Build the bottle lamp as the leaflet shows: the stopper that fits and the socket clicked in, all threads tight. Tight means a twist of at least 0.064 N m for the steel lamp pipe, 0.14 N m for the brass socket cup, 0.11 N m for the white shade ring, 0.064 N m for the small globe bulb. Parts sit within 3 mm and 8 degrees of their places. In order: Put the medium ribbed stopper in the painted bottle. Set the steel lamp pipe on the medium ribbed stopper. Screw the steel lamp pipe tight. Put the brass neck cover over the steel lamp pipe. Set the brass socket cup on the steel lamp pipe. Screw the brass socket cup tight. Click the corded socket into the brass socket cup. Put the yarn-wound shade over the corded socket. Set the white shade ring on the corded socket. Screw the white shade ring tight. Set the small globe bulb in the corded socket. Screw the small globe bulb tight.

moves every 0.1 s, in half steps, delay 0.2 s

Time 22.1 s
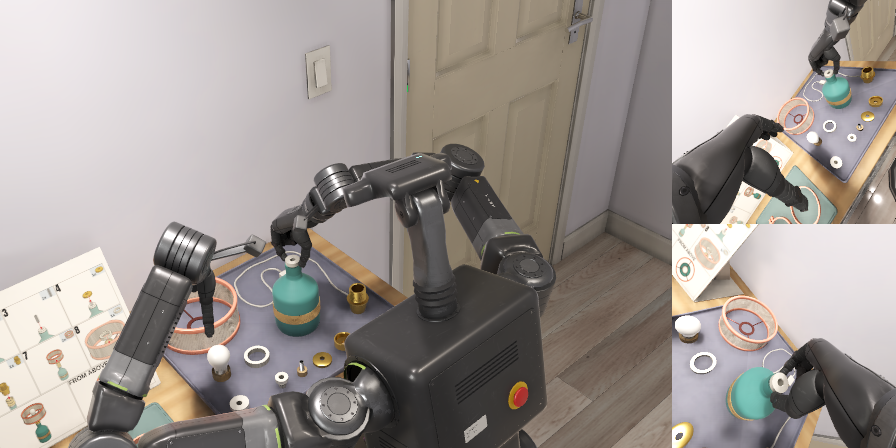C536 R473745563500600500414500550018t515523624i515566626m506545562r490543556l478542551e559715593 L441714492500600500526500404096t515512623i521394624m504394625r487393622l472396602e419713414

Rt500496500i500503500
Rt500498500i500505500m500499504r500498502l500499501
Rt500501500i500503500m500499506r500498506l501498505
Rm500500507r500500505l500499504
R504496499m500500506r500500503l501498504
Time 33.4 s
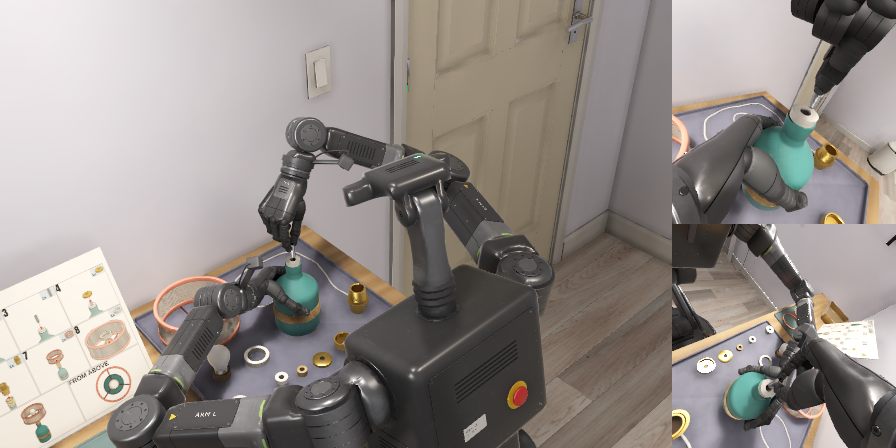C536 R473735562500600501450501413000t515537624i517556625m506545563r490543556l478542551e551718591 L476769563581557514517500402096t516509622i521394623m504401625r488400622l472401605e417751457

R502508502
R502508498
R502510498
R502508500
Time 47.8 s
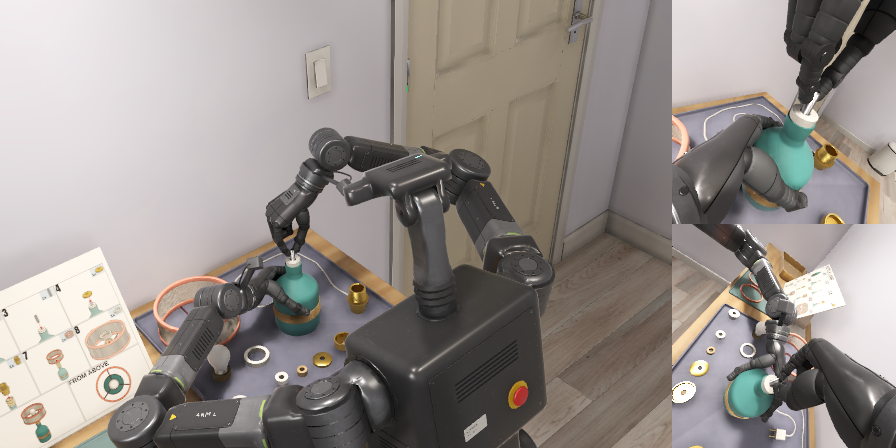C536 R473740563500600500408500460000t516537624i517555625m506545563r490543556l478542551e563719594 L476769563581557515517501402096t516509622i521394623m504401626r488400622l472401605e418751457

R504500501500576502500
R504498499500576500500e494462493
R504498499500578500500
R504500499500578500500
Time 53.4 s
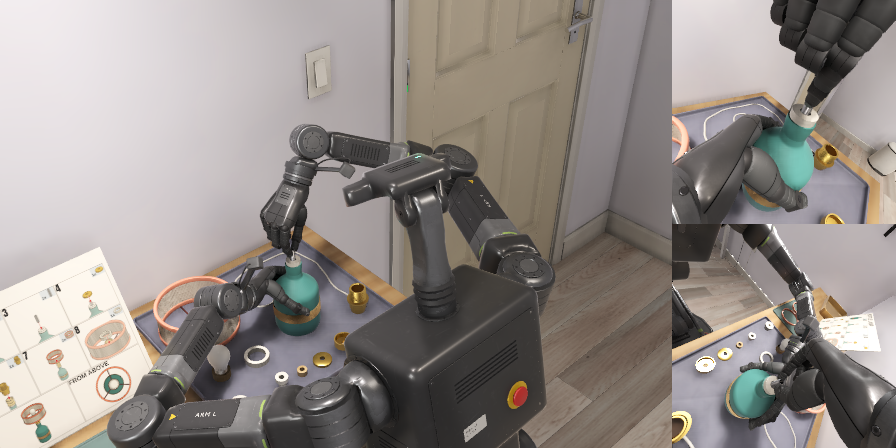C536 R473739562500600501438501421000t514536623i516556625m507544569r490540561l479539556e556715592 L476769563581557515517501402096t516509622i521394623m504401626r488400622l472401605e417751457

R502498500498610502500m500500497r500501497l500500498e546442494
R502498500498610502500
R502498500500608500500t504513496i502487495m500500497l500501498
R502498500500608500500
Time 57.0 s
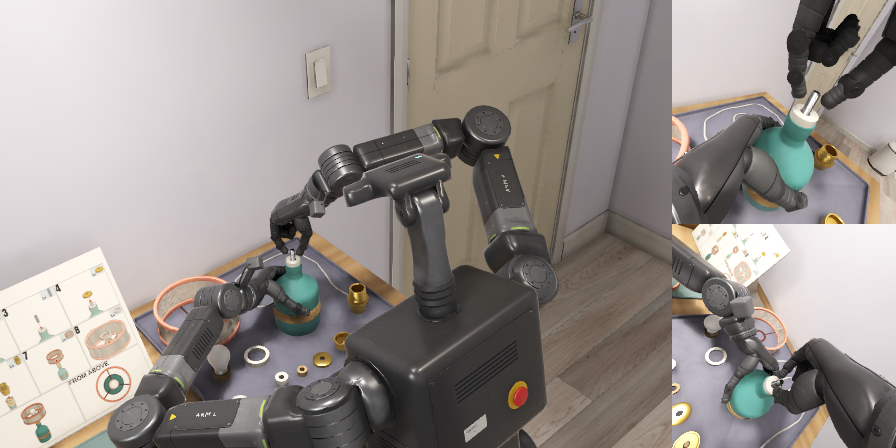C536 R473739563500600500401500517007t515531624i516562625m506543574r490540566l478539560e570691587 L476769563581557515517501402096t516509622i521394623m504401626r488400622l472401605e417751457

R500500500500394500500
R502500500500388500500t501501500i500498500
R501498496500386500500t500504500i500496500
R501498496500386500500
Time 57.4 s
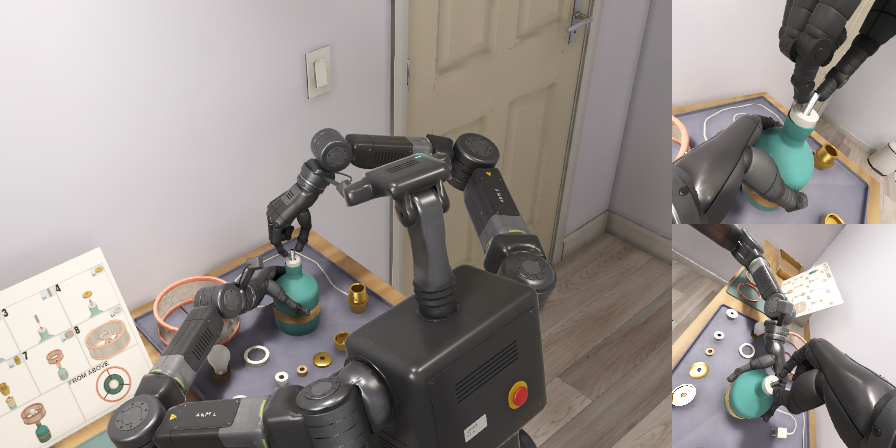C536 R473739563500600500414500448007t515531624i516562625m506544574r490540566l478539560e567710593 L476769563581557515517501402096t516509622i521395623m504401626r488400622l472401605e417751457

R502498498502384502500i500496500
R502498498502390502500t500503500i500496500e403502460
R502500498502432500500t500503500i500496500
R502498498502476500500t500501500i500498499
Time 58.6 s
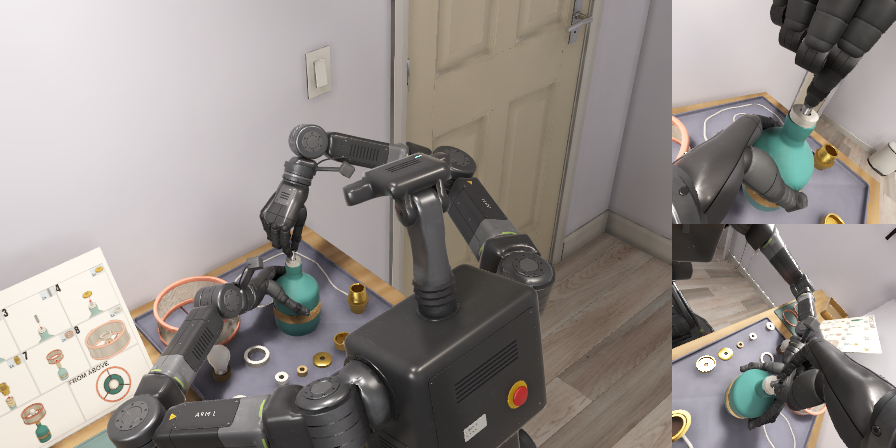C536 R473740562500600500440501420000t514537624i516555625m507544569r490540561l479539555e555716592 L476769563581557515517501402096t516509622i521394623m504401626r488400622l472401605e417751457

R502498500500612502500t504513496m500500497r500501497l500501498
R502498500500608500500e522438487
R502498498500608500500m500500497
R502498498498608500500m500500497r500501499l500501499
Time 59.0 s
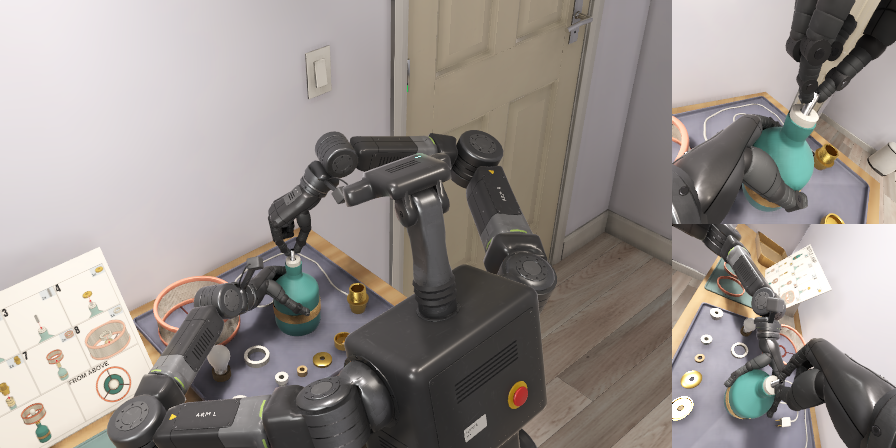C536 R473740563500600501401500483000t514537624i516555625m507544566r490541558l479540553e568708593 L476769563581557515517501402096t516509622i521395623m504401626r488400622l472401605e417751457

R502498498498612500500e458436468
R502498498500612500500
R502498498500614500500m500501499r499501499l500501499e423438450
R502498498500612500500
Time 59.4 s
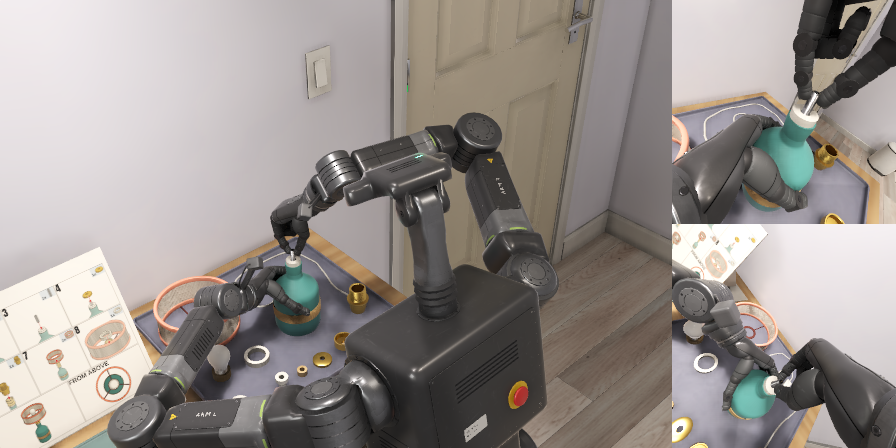C536 R473740563500600499415500553000t514536624i516555625m507544563r490542557l479541552e566696589 L476769563581557515517501402096t516509622i521395623m504401626r488400622l472401605e417751457

R502498498500614500500
R502500498500616498500e408472439
R502500498500614498500e418462426
R503500495500614498500e425454414
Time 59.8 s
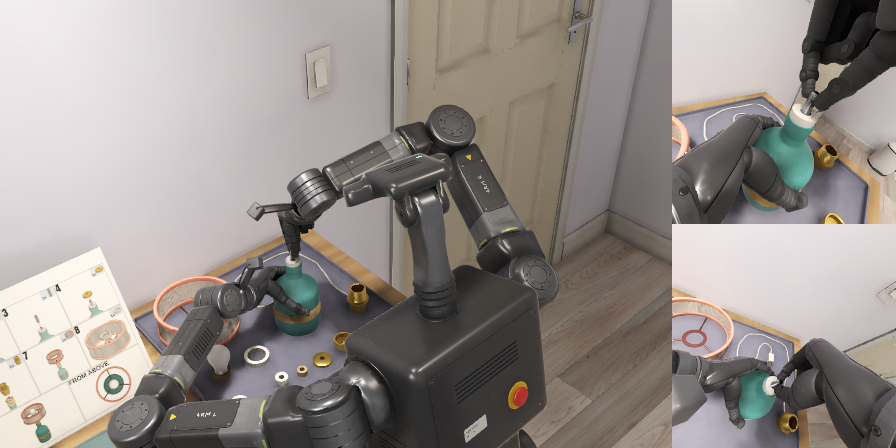C536 R473740563499600500485500599000t514536624i516555625m507545562r490542556l478542551e547685576 L476769563581557515517501402096t516509622i521394623m504401626r488400622l472401605e417751457

R503500495500614498500e431458411
R502498498498612498500t505512496i502490496r500501500e434498441
R502498498498576500500t502505499i501496499
Rt500499500i500501500r500499500
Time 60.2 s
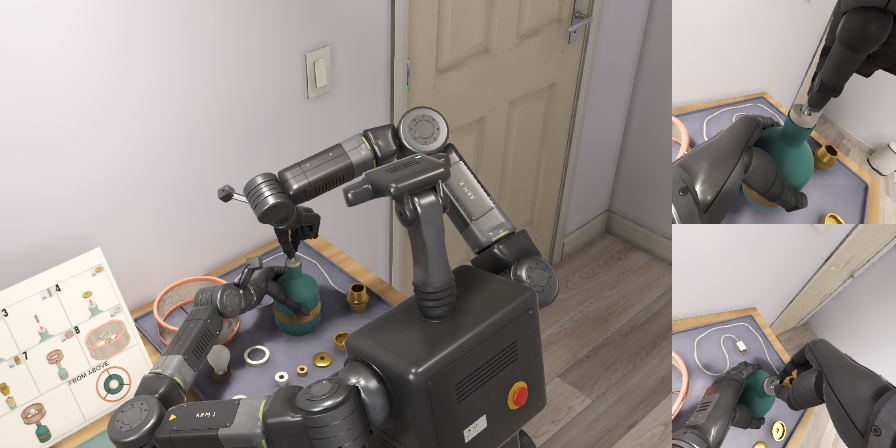C536 R474739562499600501558500582000t514536624i516555625m507545562r490542556l478542551e534678561 L476769563581557515517501402096t515509622i521394623m504401626r488400622l472401605e417751457

Rr500499500
Rt500498500i499501500
Rt501498500i500502500
Rt501497500i500503500
Ri499503500
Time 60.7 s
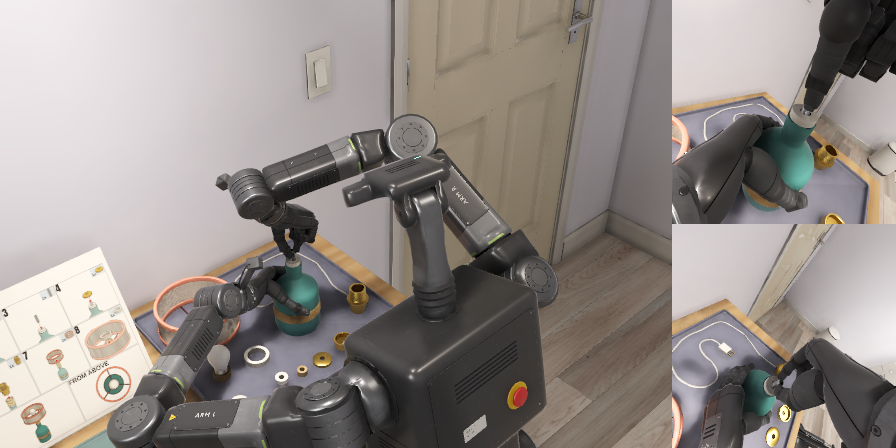C536 R474739563499600501569500573002t513534624i516557625m507545562r490542556l478542551e532680561 L476769563581557515517501402096t516509622i521394623m504401626r488400622l472401605e417751457

R502498498500494500500i499503500m500500502r500500502l500499501e499496496
R502498500500460500500m500500504r500500504l500498504e521472491
R502498502500420498500t501500500i500502500m500498508r500499503l501498506
R504496501500394498500m500499504r500499506
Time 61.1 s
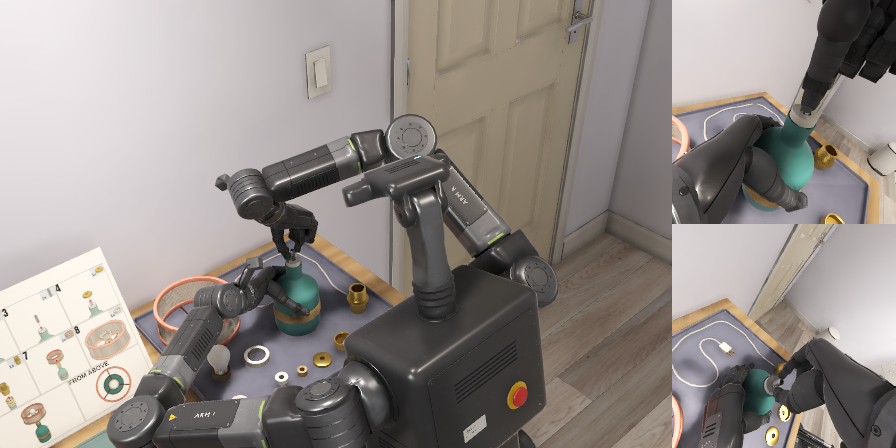C536 R473740562499600500568500573006t514531624i516560625m507545563r490542557l478542551e532680561 L476769563581557515517501402096t516509622i521394623m504401626r488400622l472401605e417751457

R504498501500388500500m500498505
R502498502500388502500m500499504r500499505l500500502
R502498500500388502500r500500502l500500502
R502496500500386500500r500500502e586528565
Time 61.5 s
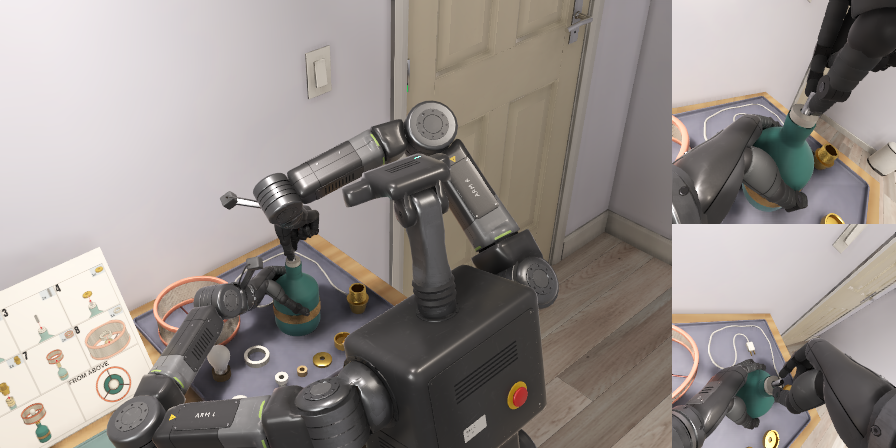C536 R473740563500600500512500599007t515531624i516562625m507543569r490541563l479539557e543675566 L476769563581557515517501402096t516509622i521394623m504401626r488400622l472401605e417751457

R502496500500384500500m499501502l500500501
R502496500500386500500e584552563
R502500500500388502500
R500498500500390502500l501500501
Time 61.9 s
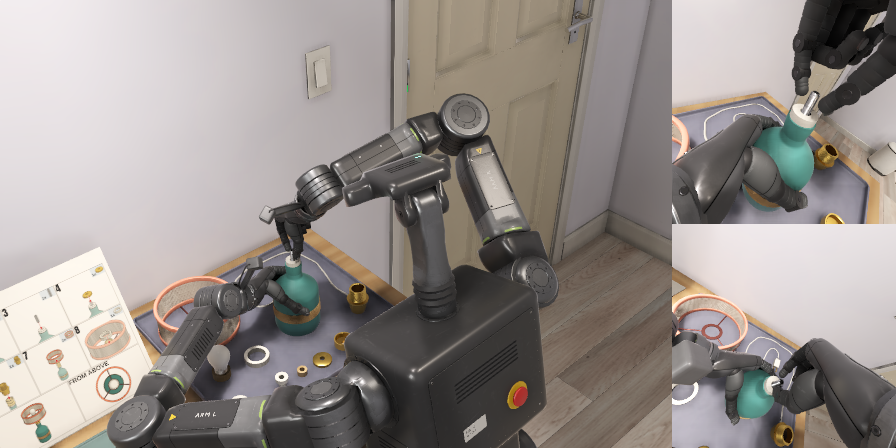C536 R473739563501600500439500579006t515531624i516562625m507543573r490540566l478539559e559680578 L476769563581557515517501402096t516509622i521394623m504401626r488400622l472401605e417751457

R500500500498394500500e536572541
R500498500498398500500e512580536
R500498500500396500500e486610538
R502498500500394500500e461614529
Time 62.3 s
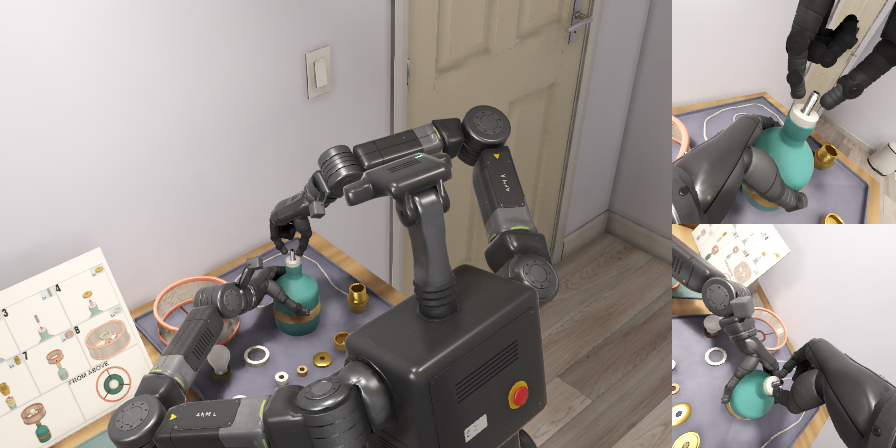C536 R473740562500600500401500517007t515531624i516562625m506543574r490540566l479539560e570693588 L476769563581557515517501402096t516509622i521395623m504401626r488400622l472401605e417751457

R502500500500390500500
R502498498500388500500t500504500i500495500
R502498498500386502500
R501500496500384502500t500504500i500495500e406520474
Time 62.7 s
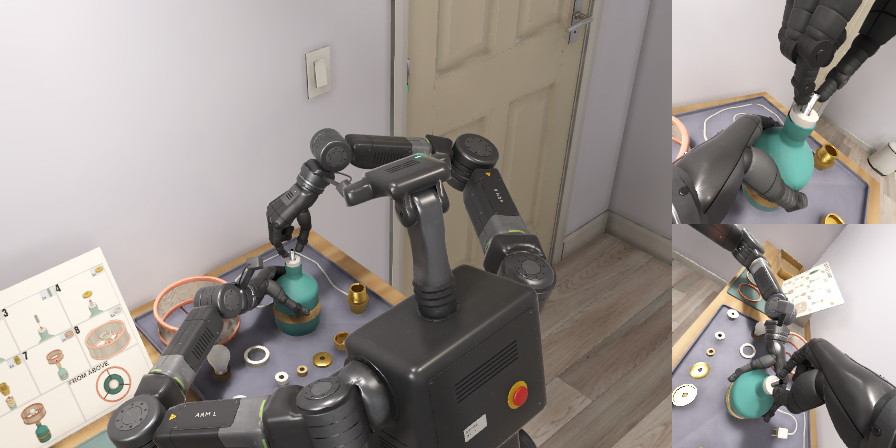C536 R473740563501600500414500448007t515531624i516562625m506543574r490540566l479539560e565712593 L476769563581557515517501402096t515509622i521395623m504401626r488400622l472401605e417751457

R501500496500386502500t500504500i500495500
R501498496500410500500t500502500i500498500
Rt501504498i501495498m500500499r500500499l500500499
R502498500502492500500t501510496i502491496m500500497r500500497l500500497
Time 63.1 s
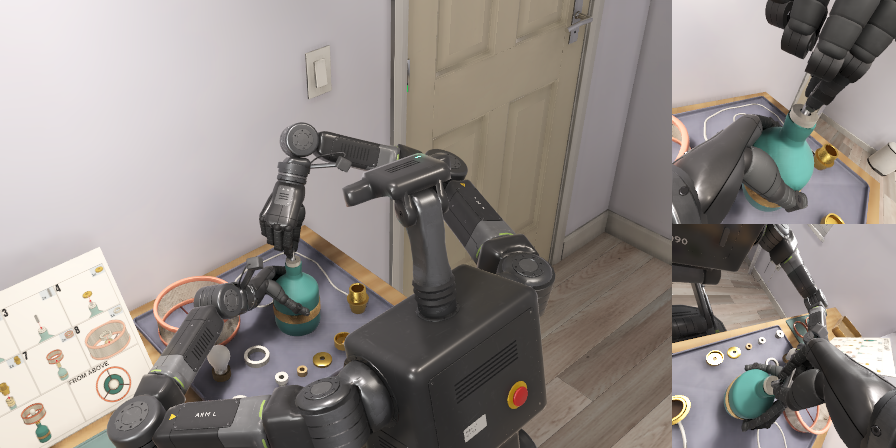C536 R473740562500600499475499403000t515535624i516557626m506544574r490540566l479539560e548717589 L476769563581557515517501402096t516509622i521395623m504401626r488400622l472401605e417751457

R504498499502508500500t501515495i502488495
R504498499502532500500m500500497r500500497l501500497
R502498500502568500500m500500497r500500497e561494525
R502496502502598500500m500500497r500500497l501501498
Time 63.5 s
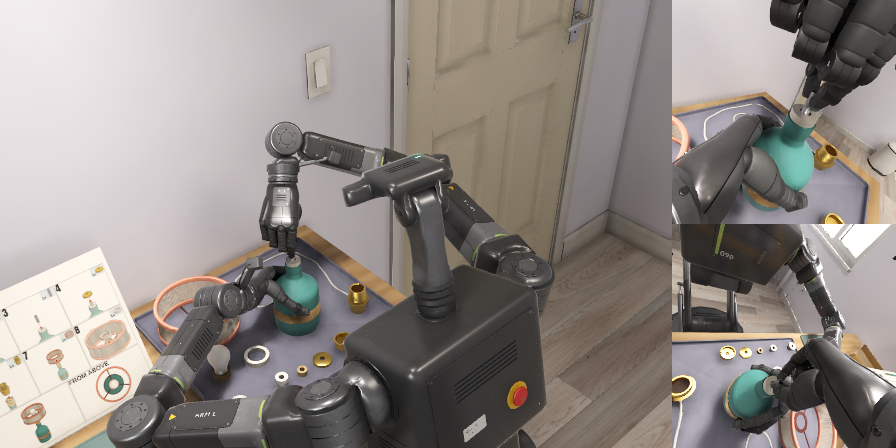C536 R473740562500600499492499400000t516536624i516555625m506544572r490540564l479539557e543717587 L476769563581557515517501402096t516509622i521395623m504401626r488400622l472401605e417751457

R502496502500612502500m500500497r500500497l500500498
R502498502498614502500m500500497r500500497l500500498e589476521
R502496502498614502500
R502496500500612500500m500500497r500501497l500501498
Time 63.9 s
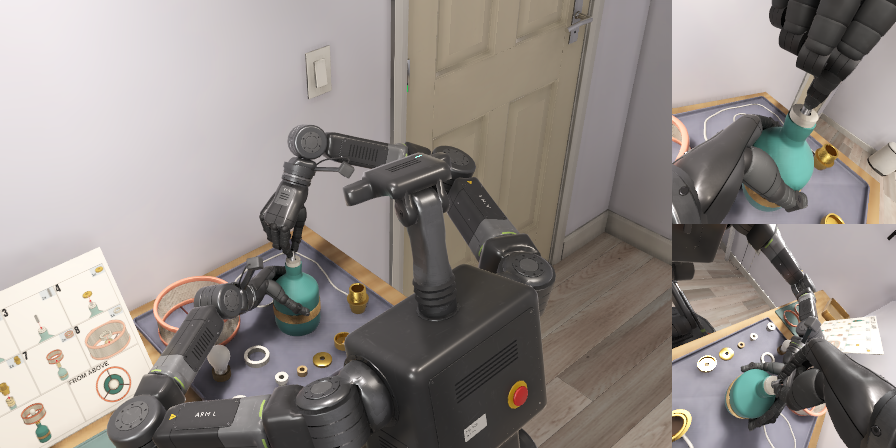C536 R473740562501600501440501420000t514536624i516555625m506544568r490540561l479540555e557715592 L476769563581557515517501402096t516509622i521395623m504401626r488400622l472401605e417751457

R502496500500610500500
R502498498498608500500m500500497l500501498e513438485
R502498498498606502500
R502498498500608500500m500501498r499501499l500501499
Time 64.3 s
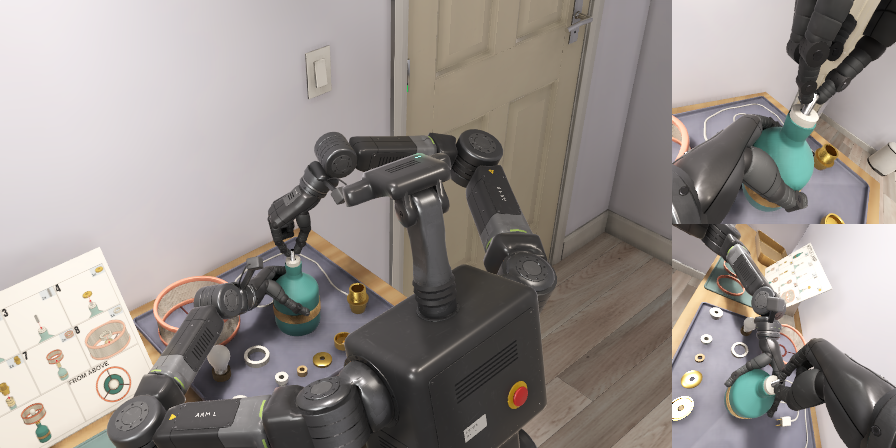C536 R473740563501600501401501483000t515536624i516556625m506544565r490541557l479541552e569706593 L476769563581557515517501402096t516509622i521395623m504401626r488400622l472401605e417751457

R502498498500612500500e447434463
R502498498500614500500
R502498498500614500500t503513496r500502499
R502498500500614498500e412456444
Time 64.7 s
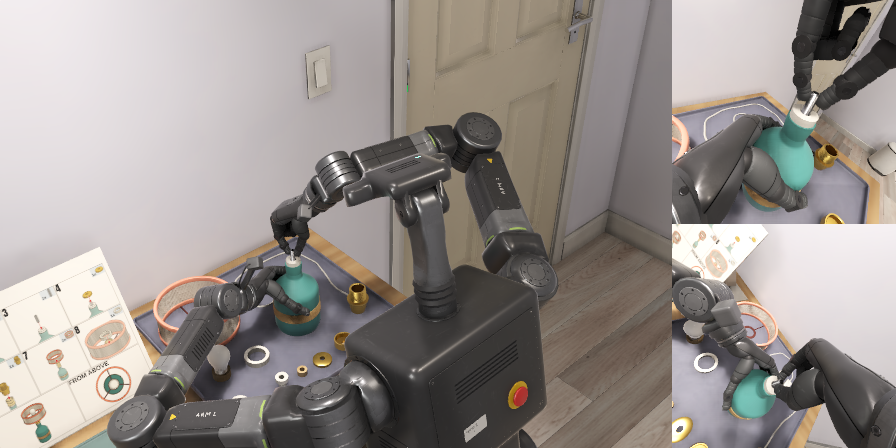C536 R473740563500600500415500553000t514537624i516556625m506545563r490542556l478542551e564694588 L476769563581557515517501402096t516509622i521395623m504401626r488400622l472401605e417751457

R503498497500614498500
R503498497500614498500e413466431
R503500495500614498500e421460421
R503500497500614498500e429454409
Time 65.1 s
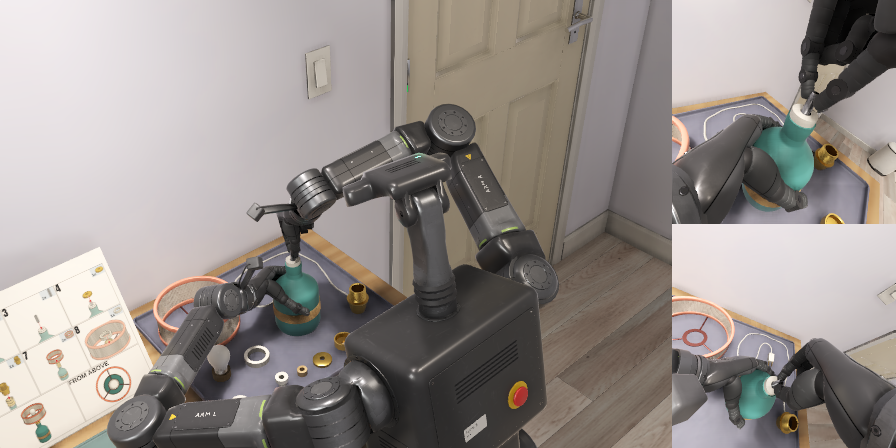C536 R473740563499600500475500597000t514536624i516555625m506545563r490543556l478542551e549685577 L476769563581557515517501402096t516509622i521395623m504401626r488400622l472401605e417751457

R502498498498616498500e431476421
R502498498498598500500t502508498i501493498e440516462
R502498498498554500500t500501500i500499500 Li498504501r500503501
Rt500499500i500501500
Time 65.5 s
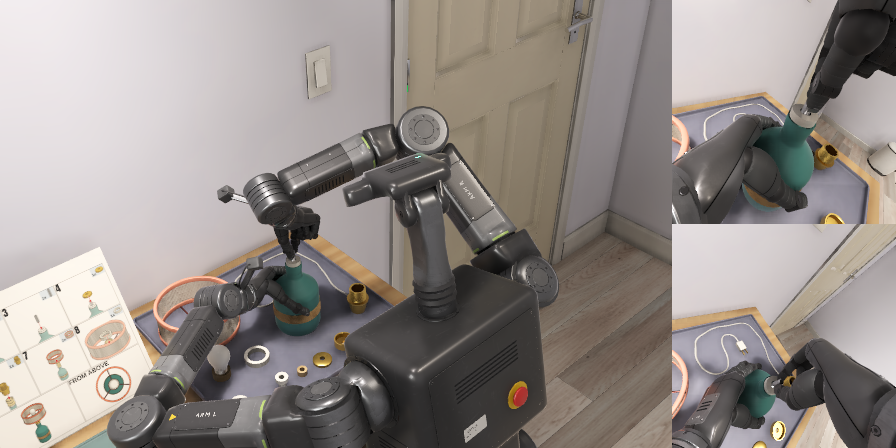C536 R474740563500600500550500587000t514536624i516555625m506545563r490543555l478542551e535677562 L476769563581557515517501402096t516509622i521394623m504401626r488400622l472401605e417751457

R503498497500498500500t500498500
Rt501498500i500502500
Rt501497500i500502500
Ri499503500
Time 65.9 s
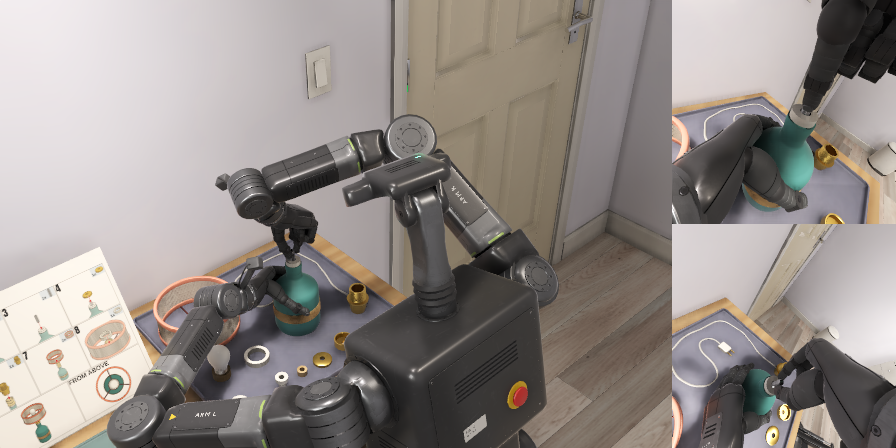C536 R474740562500600500569500572002t514535624i516557625m506545563r490543555l478542551e531680561 L476769563581557515517501402096t515509622i520395623m504401626r487400622l472401605e417751457

hold
R502498500500496500500m500500502r500499502l500499501
R502498502500462500500t500499500i500502500m500499505r500498504l500498504e520478498
R502498502498422500500m500497506r500497505l501497504
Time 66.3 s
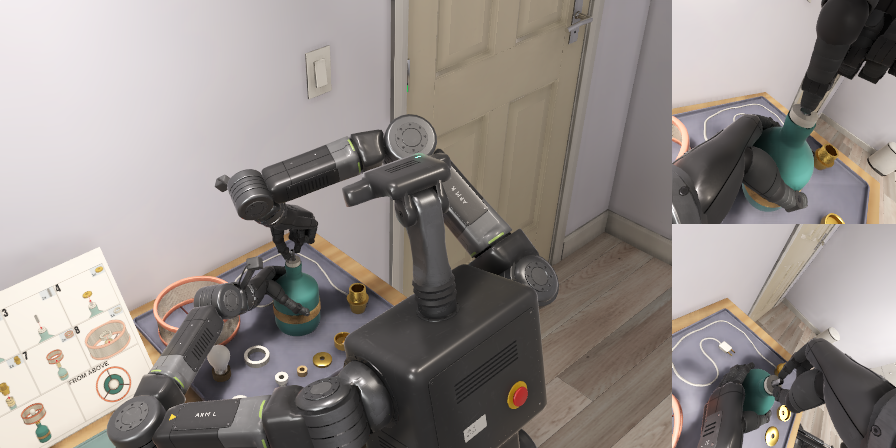C536 R473740562500600500568500573006t514532624i516560625m506545563r490543555l478542551e531680561 L476769563581557515517501402096t515509622i520395623m504401626r487400622l472401605e417751457

R504496501500392500500m500500505r500499506l501499505e568470528
R504498501500386500500m500501504e573496553
R502498502500388500500t501500500m500501504r500501504l500500503 Li500503501r501502500
R502498502500386500500m500500502r500500502
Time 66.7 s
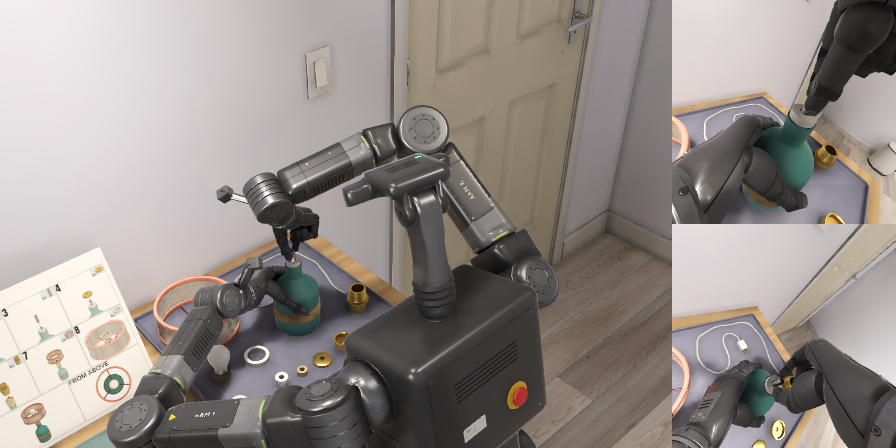C536 R473740562500600499531501595007t514531624i516562625m506543569r490540561l478539555e539676564 L476769563581557515517501402096t516509622i520395623m504401626r487400622l472401605e417751457

R502498500500386500500m500500502r500500502l500500502e589530566
R504498499500386502500m500500502
R502498500500388502500r500499501
R502498500500388502500e574564557
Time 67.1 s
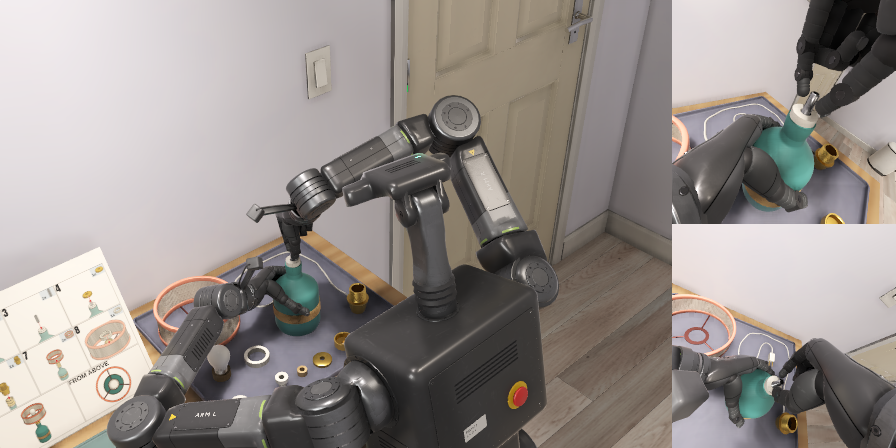C536 R473740563501600500455501589007t515531624i516562625m506544572r490541565l478539558e555679576 L476769563581557515517501402096t516509622i521395623m504401626r488400622l472401605e417751457

R500498500500390500500
R500498500498392500500
R500498500498396500500
R500498500498396500500e485604534
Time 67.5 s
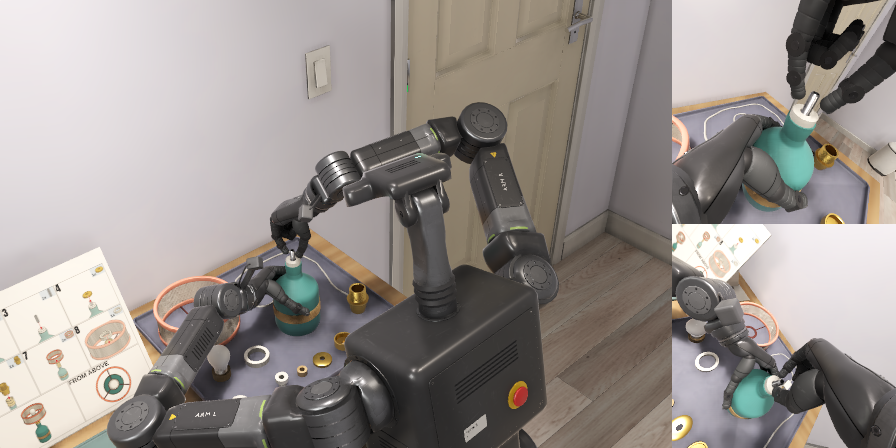C536 R473740562500600500406500534007t515531624i516562625m506544574r490540566l478539559e569690587 L476769563581557515517501402096t515509622i521395623m504401626r488400622l472401605e417751457

R502498500500394502500e461614527
R502502500500390500500
R502500498500388500500t500505500i500495500
R501498496500386500500
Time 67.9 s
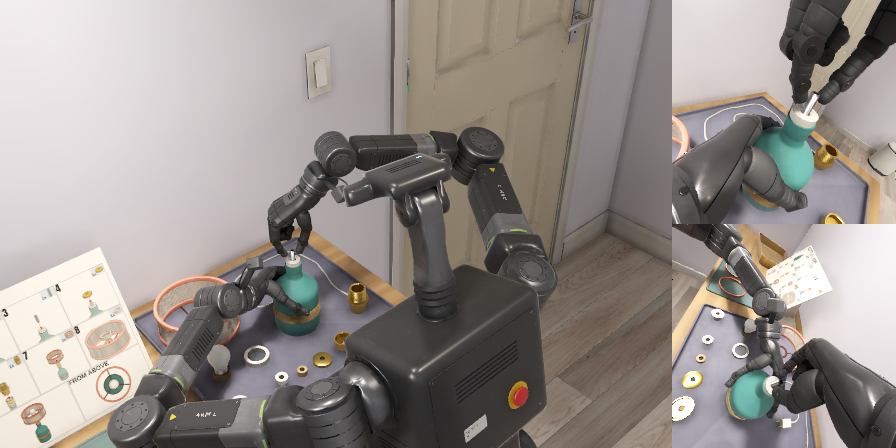C536 R473740563501600500406500465007t515531624i516562625m506544574r490540566l478539559e567709593 L476769563581557515517501402096t516509622i521395623m504401626r488400622l472401605e417751457

R501498496500384502500i501495500e406516472
R502498498500384502500t500504500i501494500
R502498498500410502500t500499500
Rt500503499i500496499
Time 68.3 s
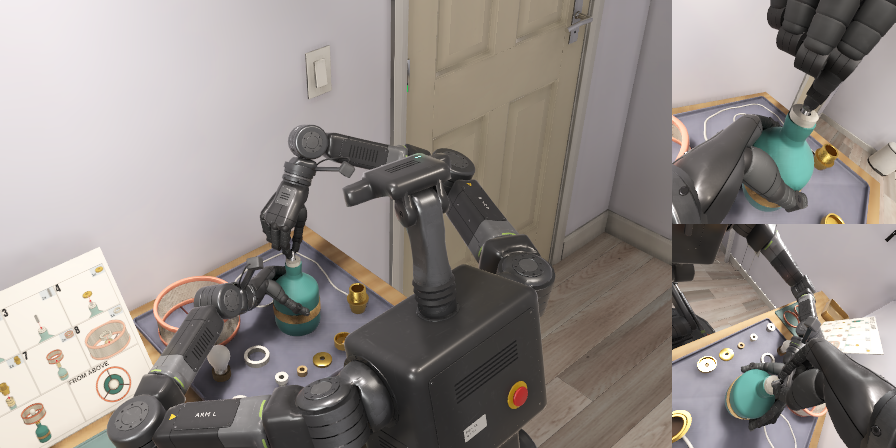C536 R473740562500600499457500410001t515535624i516558626m506544574r490540566l478539559e552717591 L476769563581557515517501402096t516509622i521395623m504401626r488400622l472401605e417751457

R504498499502492500500t500509497i501492497m500500499r500501498l501500499
R504498499502510500500t501515495i502488495m500500497r500500497l501500497
R502498500502532500500t501516494i502487494r500500497
R502498500502568500500t501516495i502486495m500500497r500500497l501500497e561496527
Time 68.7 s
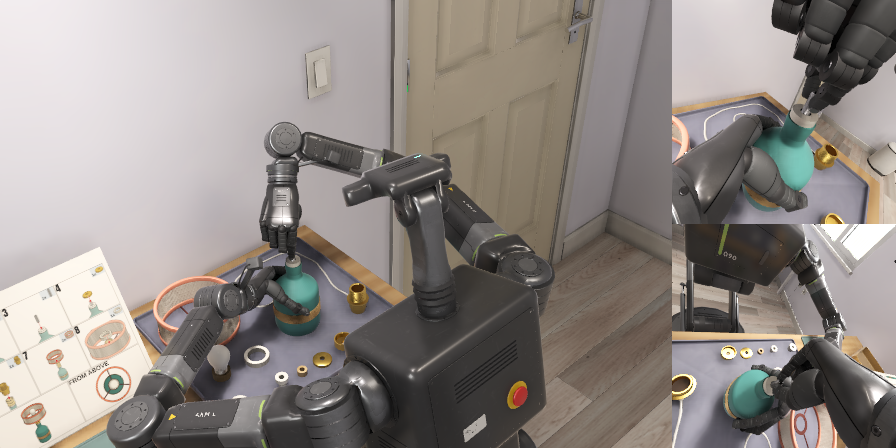C536 R473740562500600499495499400000t516535624i516556626m506544574r490540565l478539559e542718587 L476769563581557515517501402096t516509622i521395623m504401626r488400622l472401605e417751457

R502498502500598500500m500500497r500500497
R504496501500612500500m500500497r500500497l500501498 Li500503501m500506500r499503501
R502498502500614500500t502515495m500500497r500500497l500500498e586474520
R502498500500614500500
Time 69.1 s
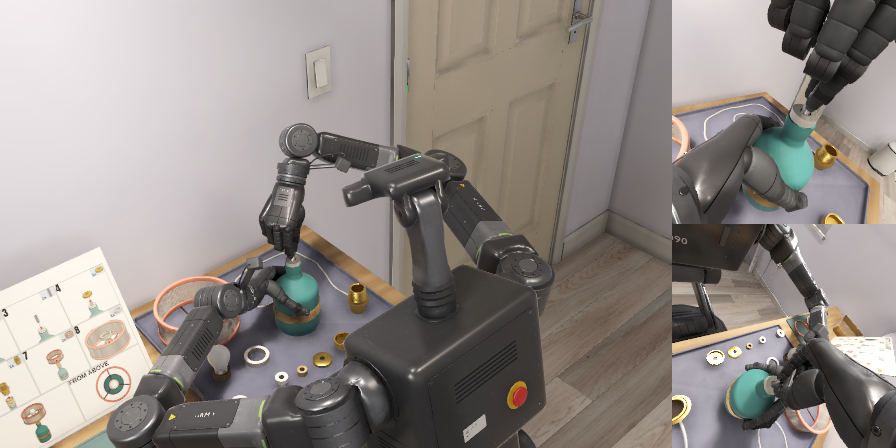C536 R473740562500600500457500410000t515537624i516555626m506544570r490540561l479539555e552717591 L476769563581557515517501402096t516509622i521395623m504401626r488400622l472401605e417751457

R502498500498612502500i503485494m500500497r500501497l500501498
R502498500498610502500 Lr500502500
R502498500498608500500t503514495m500500497l500501498e513436485
R502498500500608498500
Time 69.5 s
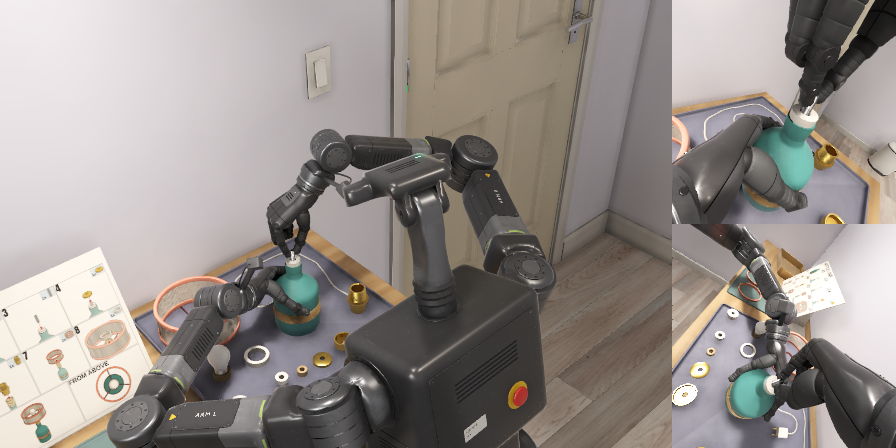C536 R473740562501600500406501465000t514537624i516556626m506544566r490540558l479540553e567710593 L476769563581557515517501402096t515509622i521395623m504401626r487400622l472401605e417751457

R502498498500608498500m500501498r499501499l500501499
R502498498500612500500
R503498497500612500500e433440458
R503498497500614500500t504515495r500502499
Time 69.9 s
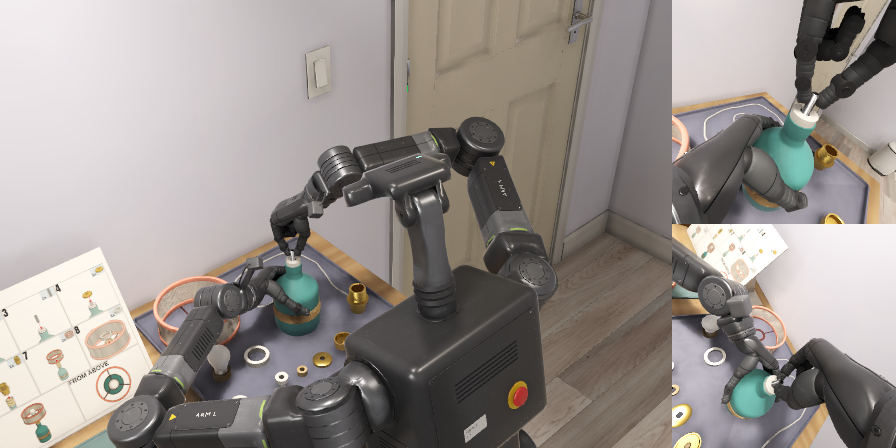C536 R473740563501600500407501537000t514537624i517555626m506545563r490541557l478541551e567698590 L476769563581557515517501402096t515509622i521395623m504401626r487400622l472401605e417751457

R502498498500614498500
R502500498500616498500e407468441
R503500497500614498500e417460430
R503500495500616498500e424448415
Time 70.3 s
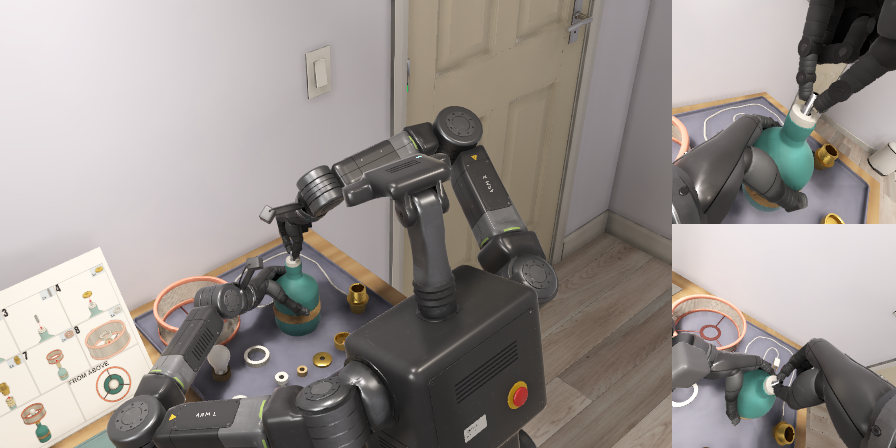C536 R473740563499600499458500591000t515537624i517555626m506545563r490543556l478542551e553688581 L476769563581557515517501402096t515509622i521395623m504401626r487400622l472401605e417751457

R503500495500614498500e429452409
R502498498500614498500e431476421
R502498498500596498500t502509497i500491497e444512459
R502498498500554500500t500502500i500499500
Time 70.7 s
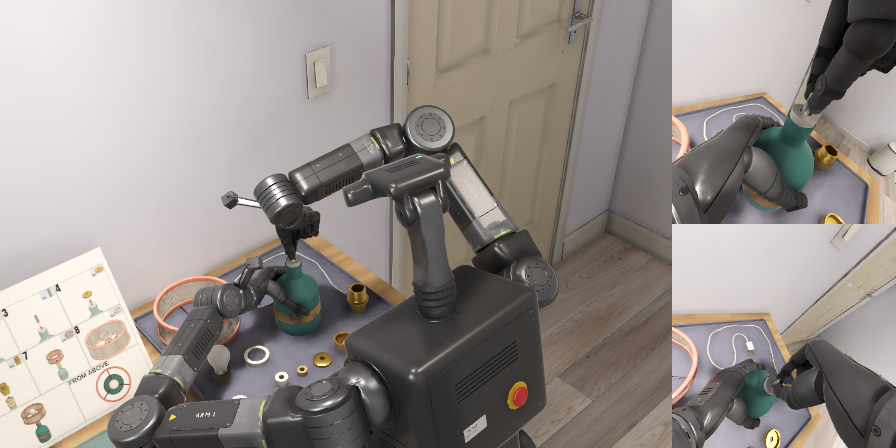C536 R474740563500600500532500595000t515536624i517555626m506545563r490543555l478542551e538679566 L476769563581557515517501402096t515509622i521395623m504401626r487400622l472401605e417751457

R504500499498516500500t500499500i500501500
Rt500498500i501501500 Lr501503500
Rt500498500i500501500
Rt500498500i500502500
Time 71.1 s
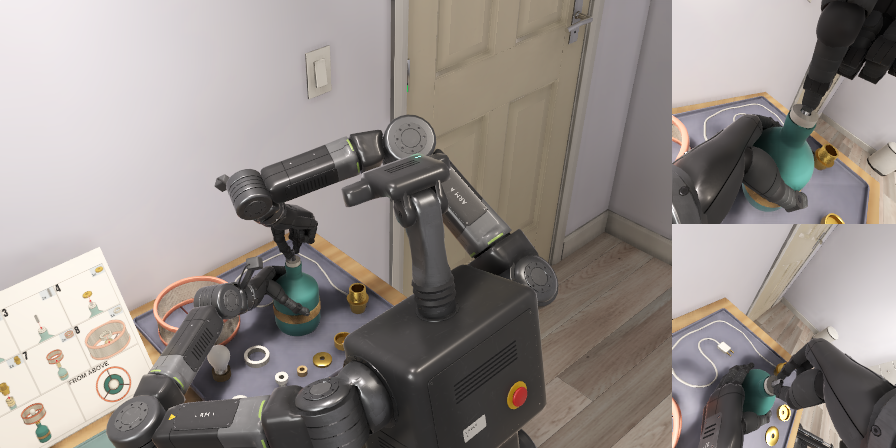C536 R474740562500600500569500572001t514535625i517557626m506545563r490543555l478542551e531680561 L476769563581557515517501402096t516509622i521395624m504401626r487400622l472401605e417751457

Rt500496500i499506499m500499503r500498502l500499502
Rt501497500i499505499r500499504l500499503
R502496500500480500500m500499507r500498507l501498506e509486494
R502498500500440502500i499501500m500500505l500499504e533470501
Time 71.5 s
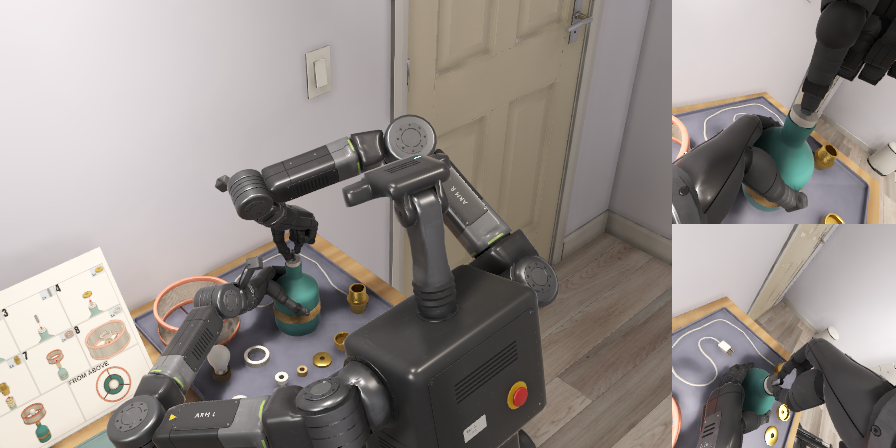C536 R474740562500600499569500573006t514532625i517561626m506545564r490542557l478541552e531680561 L476769563581557515517501402096t516509622i521395624m504401626r488400622l472401605e417751457

R502496502502404502500m500500503r500500504l500500503
R504496501500388502500m500500502r500500502l500500502
R502496502500386500500m500500502r500500502
R502498502500388500500m500500502
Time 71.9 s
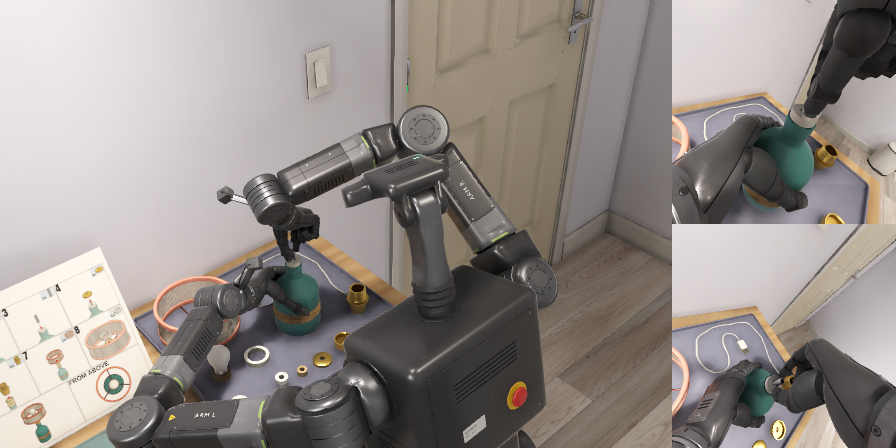C536 R473740562500600500531500595008t515531625i515563625m507544570r490541563l478540557e537676562 L476769563581557515517501402096t516509622i521395624m504401626r488400622l472401605e417751457

R500498500500386500500m500500502r500500502l501500501
R502498500500384502500m500500502r500499501e589538568
R502498500500384502500r500499501
R502498500500388502500m500500502l500499501
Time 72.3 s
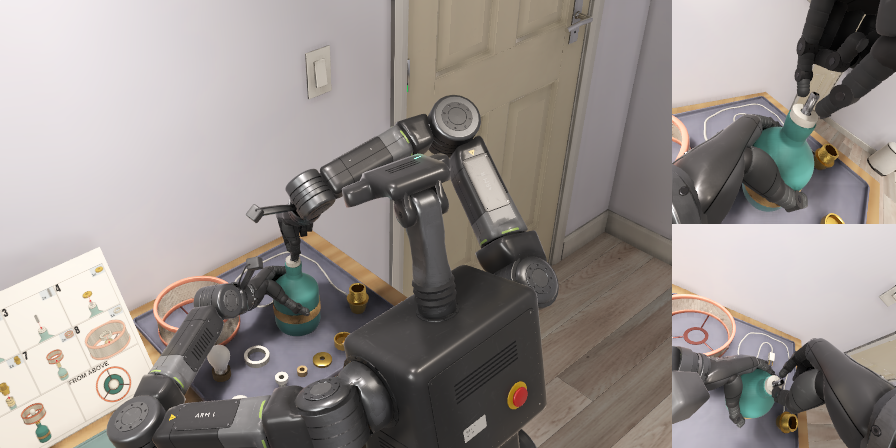C536 R473740563501600500456501590008t515531625i515563625m507544572r490541565l478540559e552678574 L476769563581557515517501402096t516509622i521395624m504401626r488400622l472401605e417751457

R502498500500388500500e565566553
R502498502500392500500
R500498500500396500500
R500500500498396500500e498598537
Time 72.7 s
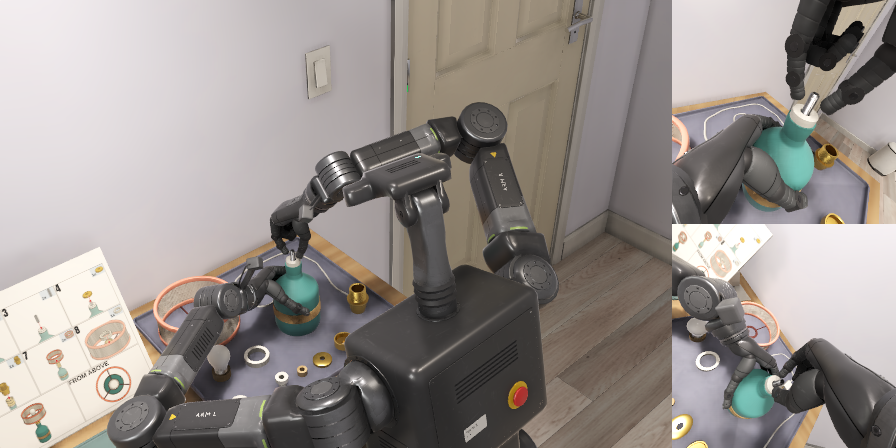C536 R473740562501600500406500534008t515531625i515563625m507544574r490540566l478539560e568689586 L476769563581557515517501402096t516509622i521395624m504401626r488400622l472401605e417751457

R498498500498396500500e471616533
R500500500500394500500
R502500498500390500500t500503500i500498500
R501496496500386502500t499506500i500496500
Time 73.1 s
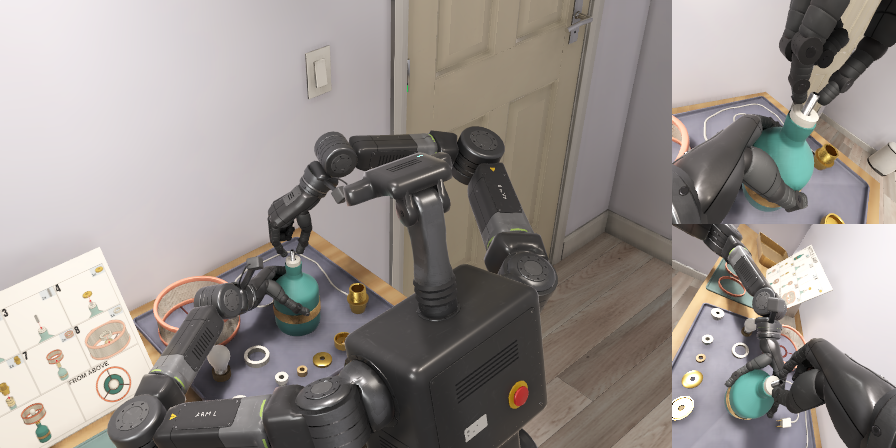C536 R473740563500600500406500465008t515531625i515563625m507544574r490540566l478539560e569706593 L476769563581557515517501402096t516509622i521395624m504401626r488400622l472401605e417751457

R502498498500384502500t500506500i501495500
R502500498500386502500t500505500i501495500
R502500498500394500500t500500499i500495500e405500460
R502500498502430500500t500502499i500498500
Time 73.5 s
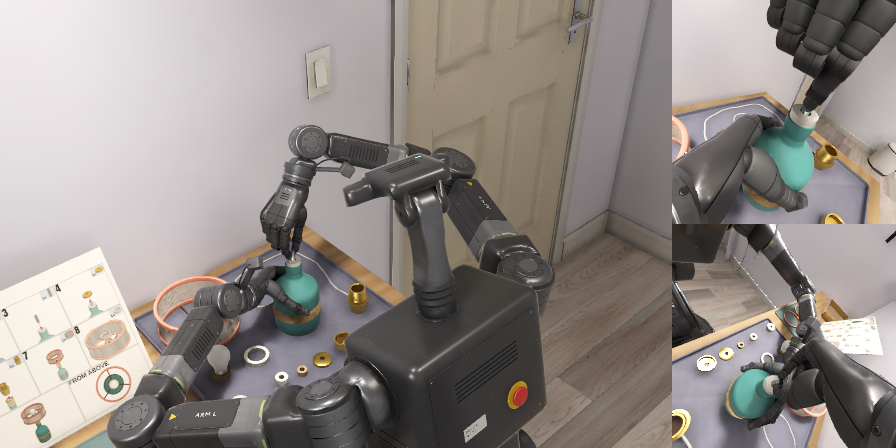C536 R473740562500600500457500410001t515535625i516559625m507544574r490540566l478539560e555717592 L476769563581557515517501402096t516509622i521395624m504401626r488401622l472401605e417751457

R502498498502474500500t501507498i501495498m500500499r500500499l501500499
R504498499502504500500t501514496i502491496m500500497r500500497l501500497
R504498499502518500500t501517495i502487495
R502498500502550500500i502488495m500500497r500500497l501500497
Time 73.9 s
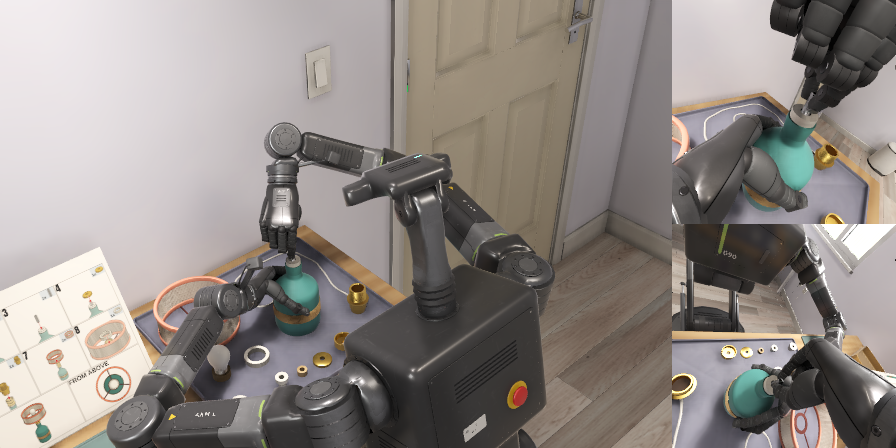C536 R473740562500600499494499400000t515536624i516556625m507544574r490540566l479539559e543717587 L476769563581557515517501402096t516509622i521395624m504401626r488400622l472401605e417751457

R502496500500586500500m500500497r500500497l501500497e577498532
R502498502500608500500t502515495m500500497r500500497
R504496499500612500500m500500497r500500497l500500498
R502496500500614502500t504514495m500500497r500500497l500500498e581468515
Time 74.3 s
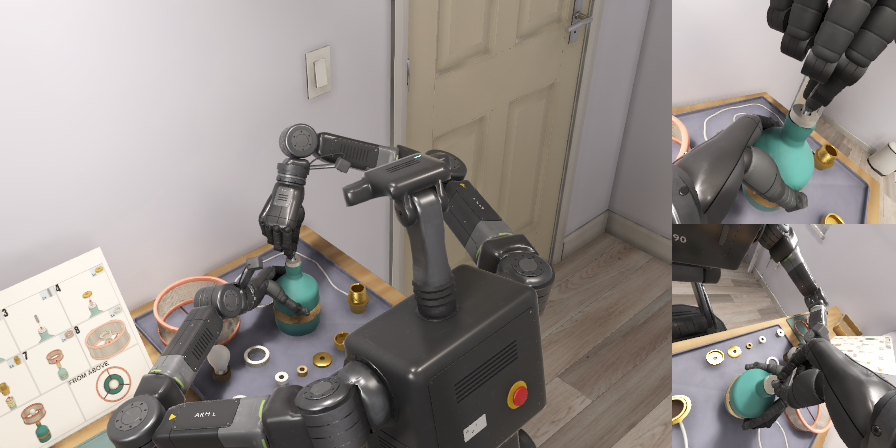C536 R473740562500600500456500410000t513537624i517556625m507544570r490540561l479539555e550717590 L476769563581557515517501402096t516509622i521395624m504401626r488401622l472401605e417751457

R502498500498612502500t505513495i502489496m500500497l500501498
R502496500498612502500t505514495i501488496m500500497r500501498
R502498498498608500500t505514495m500500497l500501499e526436488
R502498498498608500500l500501499
